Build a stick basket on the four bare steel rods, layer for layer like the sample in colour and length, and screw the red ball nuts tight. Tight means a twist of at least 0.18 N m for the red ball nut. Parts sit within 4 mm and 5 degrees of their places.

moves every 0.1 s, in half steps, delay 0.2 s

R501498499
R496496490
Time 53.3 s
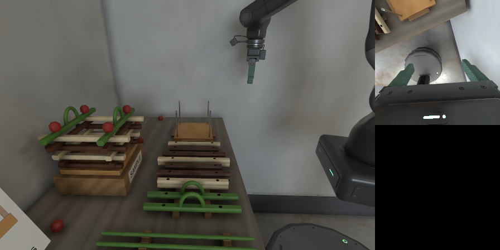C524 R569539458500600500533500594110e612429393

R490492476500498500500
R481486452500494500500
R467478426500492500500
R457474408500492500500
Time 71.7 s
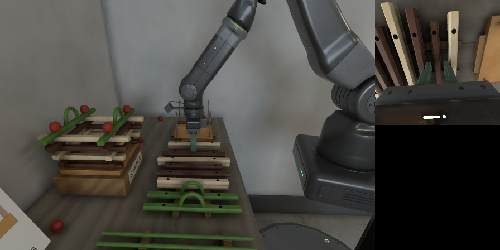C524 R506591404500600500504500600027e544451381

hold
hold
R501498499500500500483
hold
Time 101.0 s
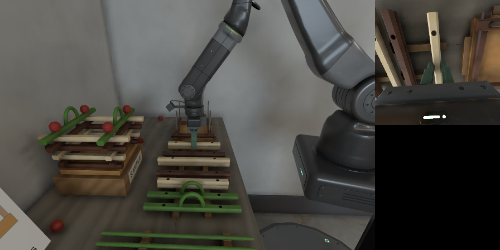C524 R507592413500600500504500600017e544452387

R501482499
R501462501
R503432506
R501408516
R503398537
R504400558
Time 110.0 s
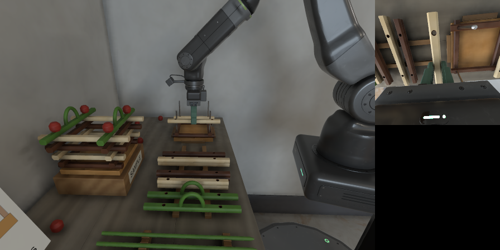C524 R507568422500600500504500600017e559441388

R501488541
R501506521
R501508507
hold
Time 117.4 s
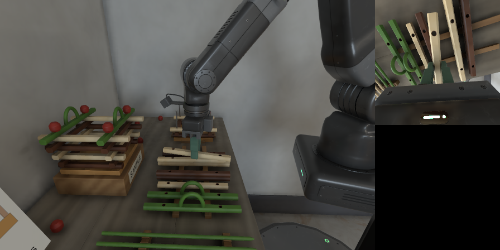C524 R507574373499600499531501595017e559439363

R525462613501560499500
R526466615501562499500
R526468615501562499500
R526472618501560501500
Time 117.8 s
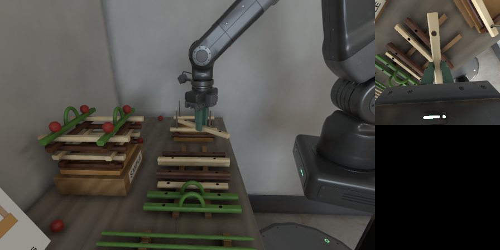C524 R513565398500600499569501572017e568435375

R526476618501558501500
R526480618501556499500
R526486618501554499500
R525498613501546499500
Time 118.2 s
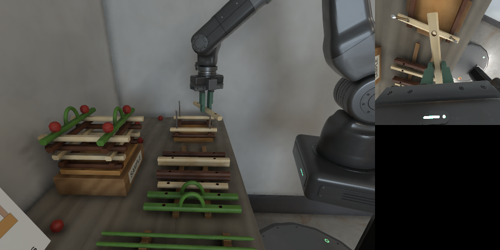C524 R519559423499600499594501534017e572434386

R522508602501538499500
R515518569503522500500
R508524534
R504516510
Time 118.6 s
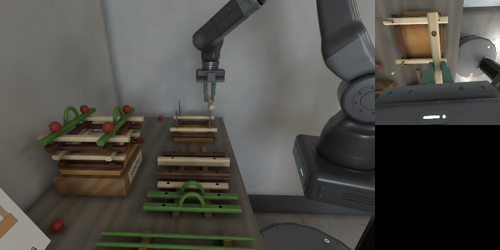C524 R524558448500600499600500498017e572437398

hold
hold
hold
hold
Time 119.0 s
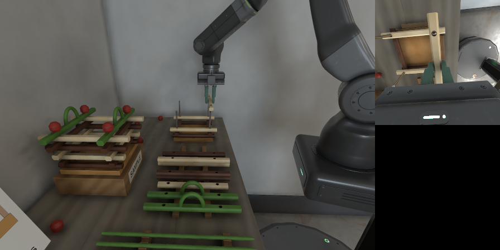C524 R525561453500600500600500496017e570439402

hold
R500498497
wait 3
R501506499
R503514500
R503518500
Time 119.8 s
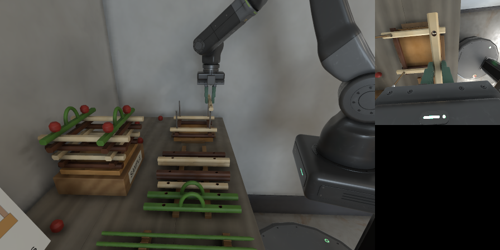C524 R525561452500600500600500496017e570439402

R501524499
R501538499
R501554499
R501566499
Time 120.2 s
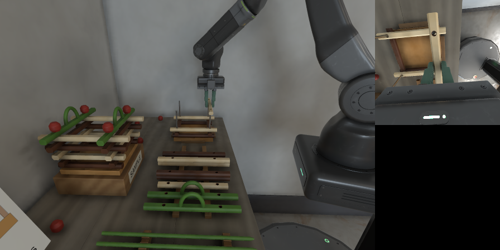C524 R525567453500600500600500496017e567441403

R501566499
R501550499
R501528499
R503512497
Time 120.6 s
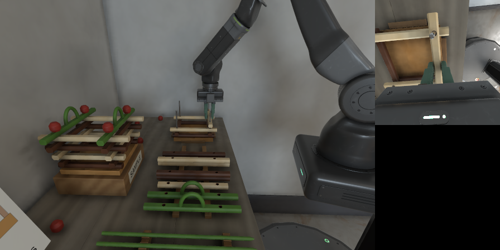C524 R525581453500600500600500496017e560447408

R501502499
hold
hold
R501500499500500500514
R501500499500502500510
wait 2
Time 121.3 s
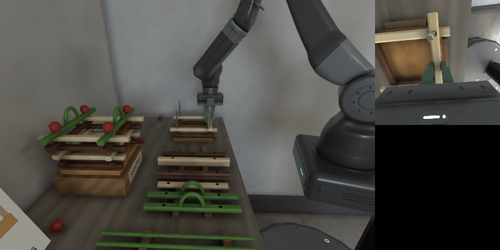C524 R525583453500600500600500496017e558449410

hold
hold
R501490499
R501474499
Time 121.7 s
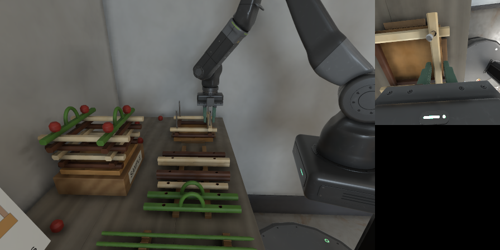C524 R525584453500600500600500495027e558449410

R499448493500492500500
R497420480500480500500
R493410459500468500500
R488416431500460500500
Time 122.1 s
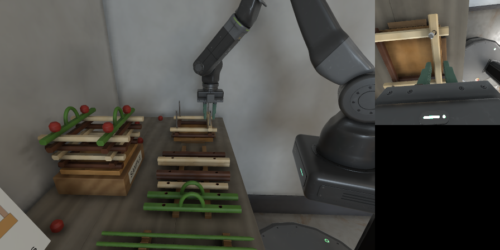C524 R525578452500600500600500497027e561446407

R482432408500454500500
R480452394500452500500
R475470387499450499500
R475482384499448499500
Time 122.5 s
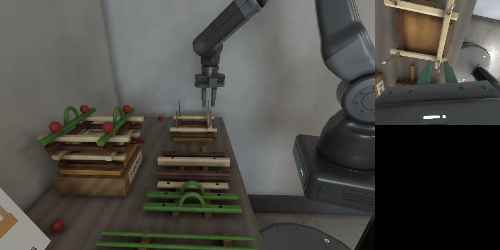C524 R522560438500600501596500526027e571436394

R475490384499446501500
R477500382499444501500
R477508382499444499500
R477516382499446499500
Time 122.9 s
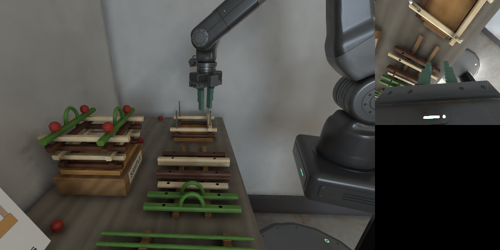C524 R516555413500600501578500562027e575432380

R475524384499448501500
R475532387499448501500
R478540390499450499500
R477552394497454500500
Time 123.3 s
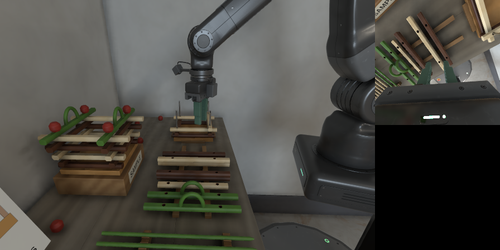C524 R511558387500600501546499589027e572432370

R479564408499462501500
R485576428499470501500
R492574455499482501500
R496556482499492501500
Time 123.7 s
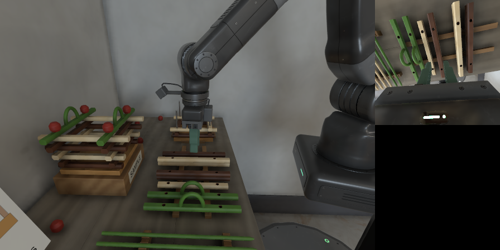C524 R506569364500600501513499599027e562438359

R500532497
hold
hold
hold
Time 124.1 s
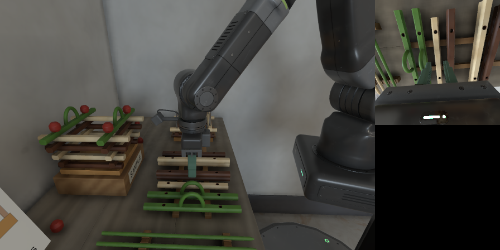C524 R504582358500600500504500600027e553445354

R503500500
R503502500
R501514501
R503528503
R503542503
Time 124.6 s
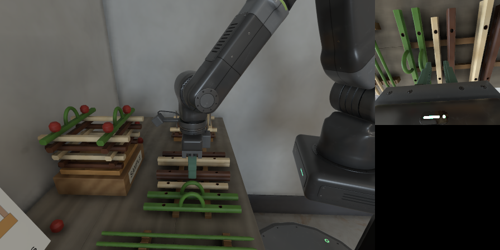C524 R504582358500600500504500600027e553445354

R501550501
R501542501
R503526500
R503512500
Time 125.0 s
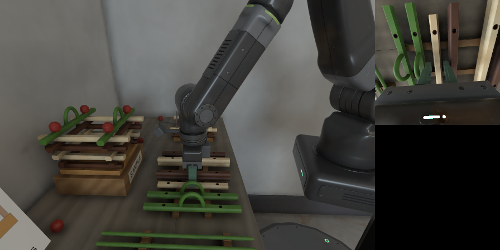C524 R504591358500600500504500600027e546450352

hold
hold
R501496501500500500483
hold
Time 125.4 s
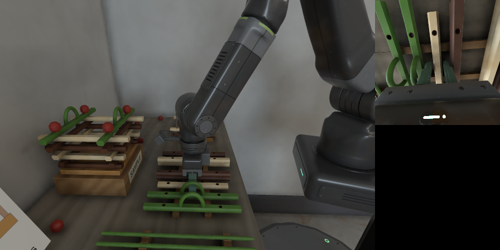C524 R504595358500600500504500600027e544453351

hold
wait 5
R503498503
hold
hold
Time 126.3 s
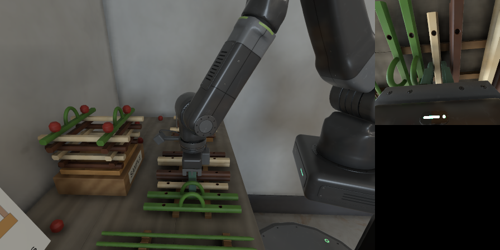C524 R504595358500600500504500600017e544453351

hold
R501484501
R501466501
R503450503500504500500
R501438513500510500500
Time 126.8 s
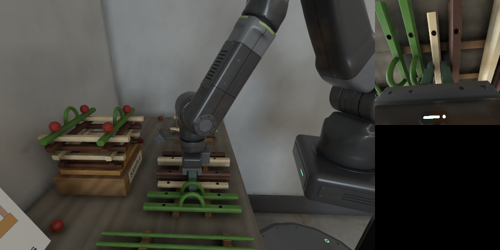C524 R504594359500600500504500600017e545452352

R497434540500522500500
R492436569500534500500
R488442590500542500500
R487448600500548500500
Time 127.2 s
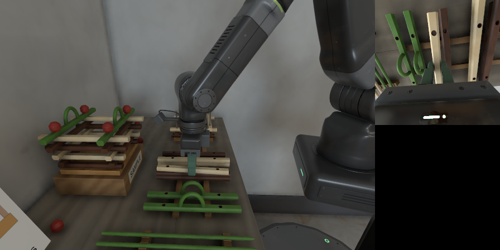C524 R504581363500600500513500599017e553444356

R485454605501552499500
R485458607501554499500
R485462607500556500500
R485466607501558501500
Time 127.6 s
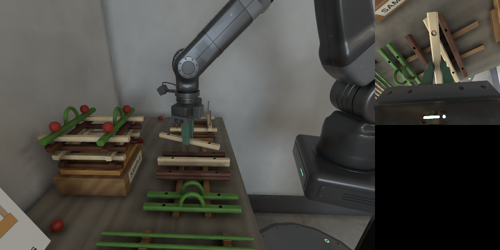C524 R501570384500600500548500588017e558440369

R485470610503558500500
R485472610501558499500
R485474610500556500500
R485478610501554501500
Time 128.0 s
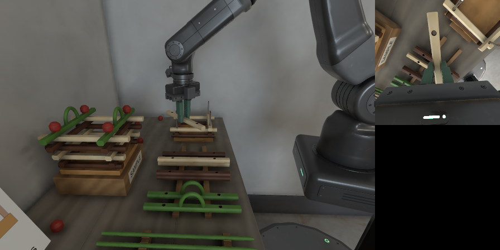C524 R497562408500600500581500559017e559440380

R484484612501552501500
R484488612500548500500
R486498606500542500500
R489510592503532500500
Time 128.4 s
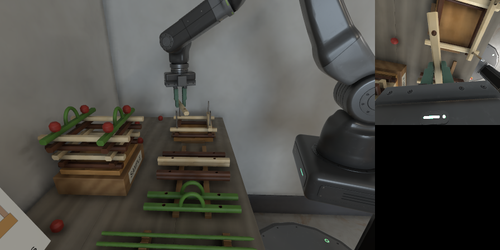C524 R493557433500600500598500520017e556444392

R492518561503518500500
R496520527
R499512507
hold
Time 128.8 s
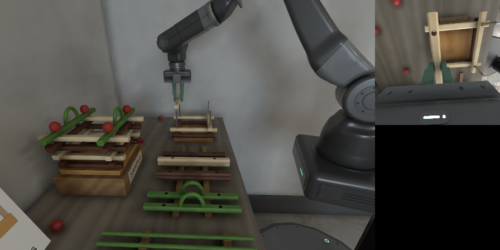C524 R491559453500600500600500495017e551451403

hold
hold
R501500499
hold
hold
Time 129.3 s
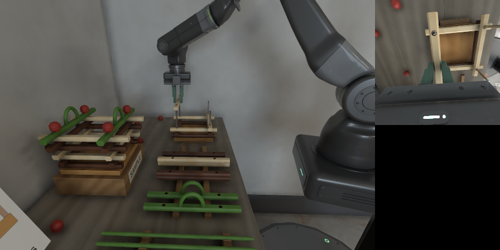C524 R490561454500600500600500495017e551452404

R501498496
hold
R501498499
hold
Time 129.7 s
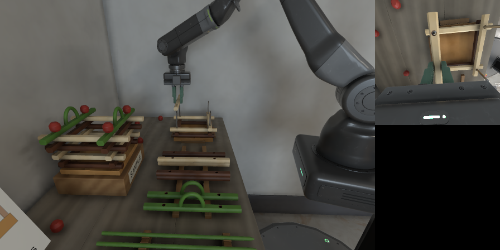C524 R490561454500600500600500495017e550452404

hold
R501506499
R500514500
R500520500
R501522499
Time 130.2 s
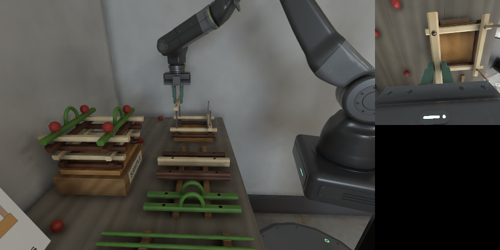C524 R490562454500600500600500495017e550453404

R501538499
R501554499
R501566499
R501568499
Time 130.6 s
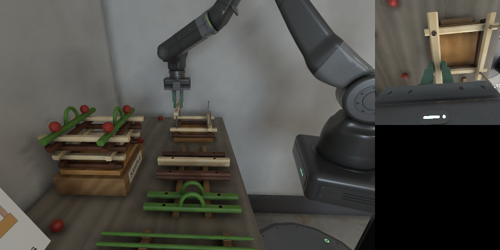C524 R490568454500600500600500496017e548455405

R501550499
R501528499
R501510499
R501502499
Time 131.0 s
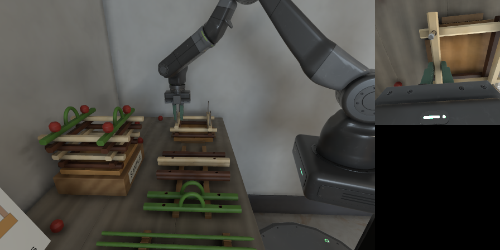C524 R490582454500600500600500496017e543462408

hold
hold
R501500499500500500514
R501500499500500500510
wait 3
